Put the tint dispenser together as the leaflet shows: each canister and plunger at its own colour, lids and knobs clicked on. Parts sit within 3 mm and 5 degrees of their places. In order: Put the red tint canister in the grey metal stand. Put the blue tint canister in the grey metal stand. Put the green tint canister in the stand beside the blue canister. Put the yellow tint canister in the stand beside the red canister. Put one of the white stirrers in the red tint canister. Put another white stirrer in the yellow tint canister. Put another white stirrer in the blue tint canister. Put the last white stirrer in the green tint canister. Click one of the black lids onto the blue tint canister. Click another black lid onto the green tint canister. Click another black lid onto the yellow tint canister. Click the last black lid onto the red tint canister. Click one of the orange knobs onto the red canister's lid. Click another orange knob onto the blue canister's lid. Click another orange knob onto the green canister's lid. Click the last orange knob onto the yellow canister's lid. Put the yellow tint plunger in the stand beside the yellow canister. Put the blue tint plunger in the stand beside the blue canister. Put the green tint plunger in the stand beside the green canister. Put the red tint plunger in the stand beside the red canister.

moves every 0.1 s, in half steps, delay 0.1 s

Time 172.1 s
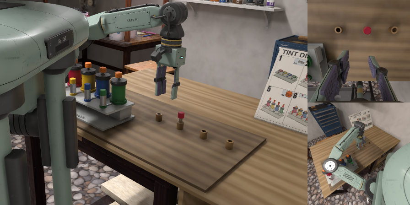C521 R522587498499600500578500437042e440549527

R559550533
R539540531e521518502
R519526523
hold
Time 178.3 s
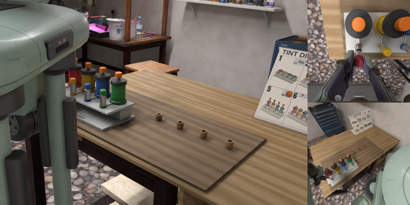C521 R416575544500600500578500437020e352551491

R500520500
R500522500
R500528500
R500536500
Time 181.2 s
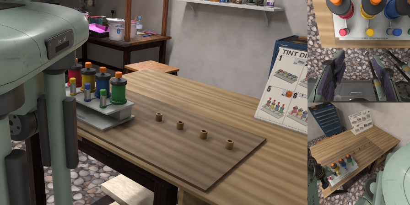C521 R417567526500600500578500437068e350547482

hold
hold
hold
hold
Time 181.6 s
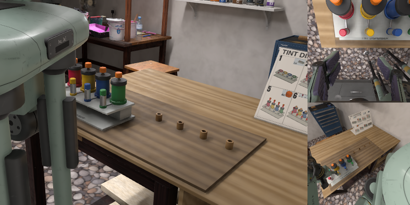C521 R417567527500600500578500437080e350547482

hold
hold
hold
hold
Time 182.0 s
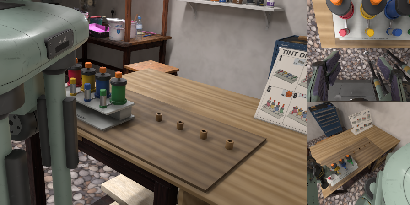C521 R417567527500600500578500437080e350547482

hold
hold
hold
hold
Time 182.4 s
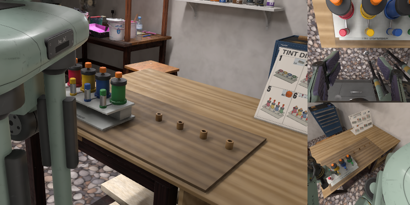C521 R417567527500600500578500437080e350547482

done
